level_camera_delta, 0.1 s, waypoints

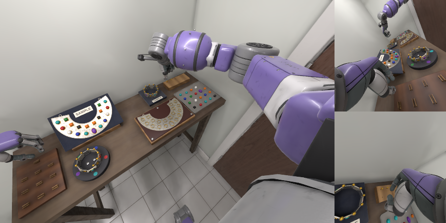R 0 411 555, 13 99 -4, 15 2 99, 5, tips 17 33 106, 18 62 108, 6 43 74, -10 40 66. L -455 434 165, 12 98 16, -60 20 -78, 16, tips 15 -31 124, 24 -61 125, 6 -62 125, -10 -40 66. Base. Head -34 52. Camera 508, 0 79 62, 100 0 0

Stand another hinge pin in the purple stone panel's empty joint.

R531540554501504499501t500500500i500499499m500500500r500500500 L500501500500500500501t500500500i500499500m501499500r500500500 B500500500 E502498
